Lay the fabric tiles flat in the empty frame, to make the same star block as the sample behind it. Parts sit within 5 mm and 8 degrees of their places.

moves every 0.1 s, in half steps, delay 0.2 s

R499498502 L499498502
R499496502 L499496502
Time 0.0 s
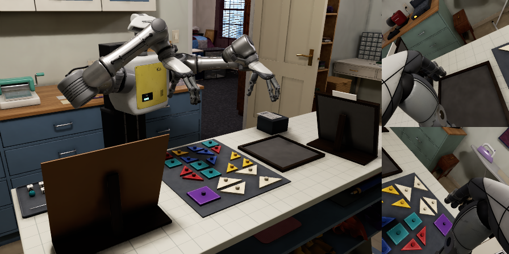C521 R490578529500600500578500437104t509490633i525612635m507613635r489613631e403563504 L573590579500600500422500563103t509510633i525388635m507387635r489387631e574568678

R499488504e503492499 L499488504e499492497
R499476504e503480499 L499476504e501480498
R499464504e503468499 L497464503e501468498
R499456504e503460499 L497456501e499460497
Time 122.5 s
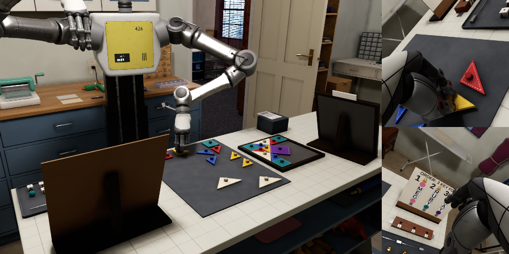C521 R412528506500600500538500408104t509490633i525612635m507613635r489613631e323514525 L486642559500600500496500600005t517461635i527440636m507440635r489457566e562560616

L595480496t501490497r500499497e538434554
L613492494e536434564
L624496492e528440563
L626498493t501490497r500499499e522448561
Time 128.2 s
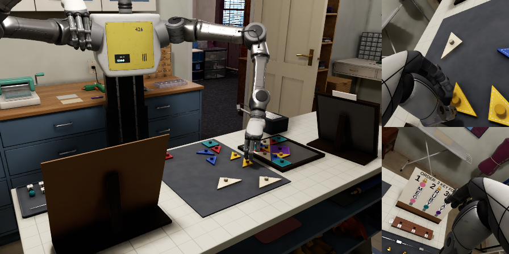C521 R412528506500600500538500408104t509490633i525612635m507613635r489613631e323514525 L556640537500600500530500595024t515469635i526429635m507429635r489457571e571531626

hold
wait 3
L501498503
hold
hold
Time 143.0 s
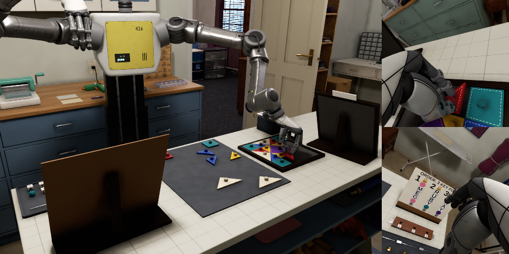C521 R412528506500600500538500408104t509490633i525612635m507613635r489613631e323513525 L599639545500600500405500530005t516462635i526440636m506442635r489454563e571540629

L497512501t499493498
L497508501t499493498
L496504501t499493498
L496502501t499493498
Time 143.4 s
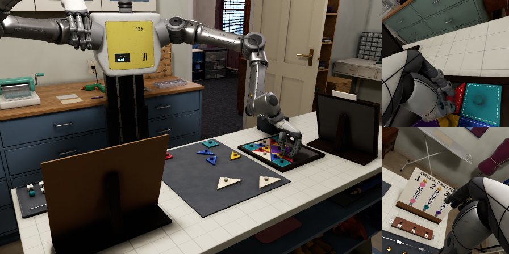C521 R412528506500600500538500408104t509490633i525612635m507613635r489613631e323513525 L599643545500600500405500530005t516462635i526440636m506442635r489454563e571543628

L497504501t499492498m501500500
Lt499491497
Lt499490497i498508497r500500499
Lt499490497m500501500r500499498
Lt498490497
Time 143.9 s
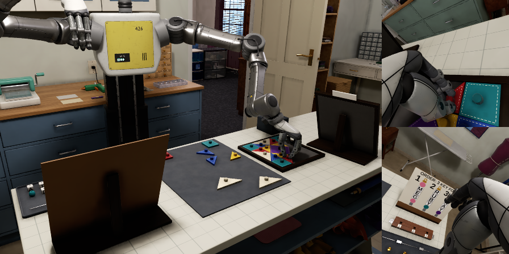C521 R412528506500600500538500408104t509490633i525612635m507613635r489613631e323513525 L599644545500600500405500530005t516462635i526440636m507442635r489455563e570544628

L496502501500502500500t498490497r500499498
L495500502t498490497
L495500502500502500500t498490497
L495500502500504500500t498490497
L495502502t498490497
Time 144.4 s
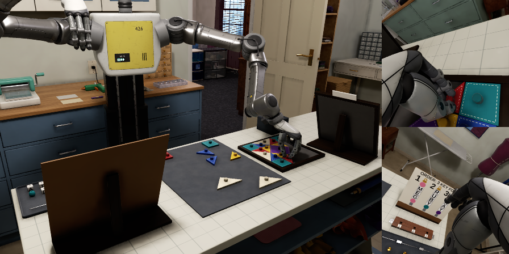C521 R412528506500600500538500408104t509490633i525612635m507613635r489613631e323513525 L599644545500600500405500531005t516462635i526440636m507442635r489453561e570544628

L497504503t498490497
L497506503t498491497
Lt498491497
Lt498491497
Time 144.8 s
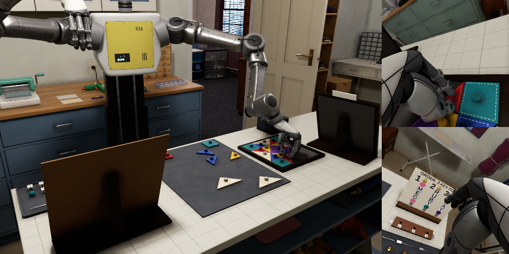C521 R412528506500600500538500408104t509490633i525612635m507613635r489613631e323513525 L598644545501600500405501532005t516462635i526440636m507442635r489453560e570544629

Lt498491497
Lt498491497
L497502501t499495499i499504499
L497500501t500500501i500500501m500501500
Lt500501500i500499500m500499500
L497500503
Lt500501499i500499499m500498500
L497498501m500498500
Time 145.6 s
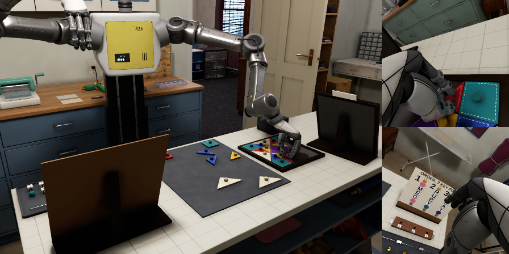C521 R412528506500600500538500408104t509490633i525612635m507613635r489613631e323513525 L598644545500600500405500532007t516463635i526438637m507442635r489453560e570544629

L497496501t499505500i499496499m500494500r500500501
L497492501t499507500i500490499m500487500r500502505
L499484502i499491499r500503507e500486494
L499474502t500503500i500495500m500494501r500503507
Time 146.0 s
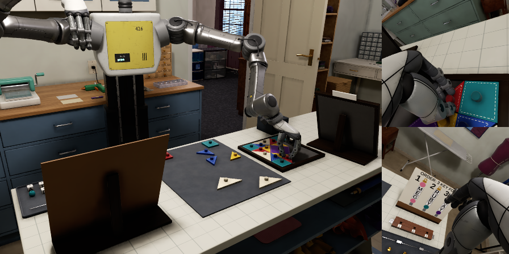C521 R412528506500600500538500408104t509490633i525612635m507613635r489613631e323513525 L598644545500600500405500532011t516465634i526436636m507439635r489453560e570544629

L491470501t500499500r500501506
L476474502t500499500i500501500m500501500
L452480502502498501500
L427486501502496501500r500500501
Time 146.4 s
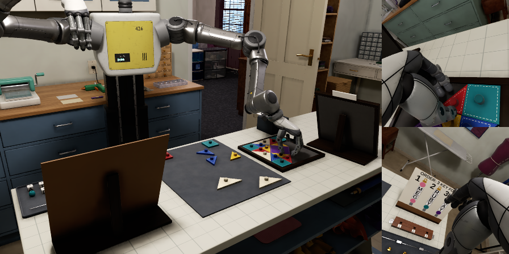C521 R412528506500600500538500408104t509490633i525612635m507613635r489613631e323513525 L598640545500600500405501532025t515470634i526428636m507429636r489457569e571540629

L404490499500496500500i500501500e494506481
L387496499500496500500e492508476
L379498498500496500500e487514461
L377500498502494501500
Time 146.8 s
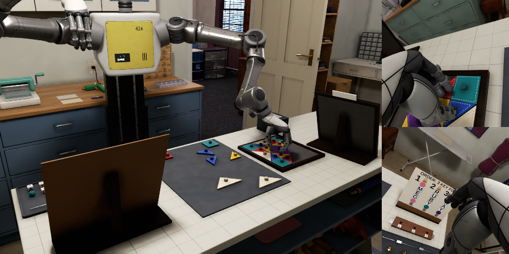C521 R412528506500600500538500408104t509490633i525612635m507613635r489613631e323513525 L583636545500600500405500530024t515469634i526429636m507429635r489456571e571539629

L377498498
L377500500499496502500e476530451
L377502500499494502500e470530442
L377502500502494501500e463536438
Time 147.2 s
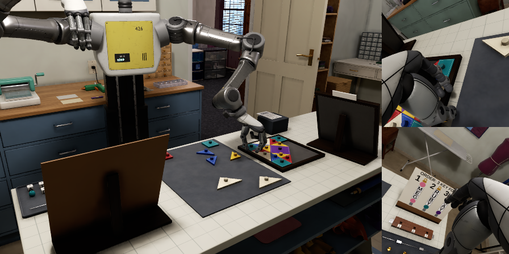C521 R412528506500600500538500408104t509490633i525612635m507613635r489613631e323513525 L557636544501600500404501527023t515469634i526430636m507429635r489457571e568543621

L385506500e460540441
L400512500502498501500e458540446
L425516500500496500500e465534457
L451516501
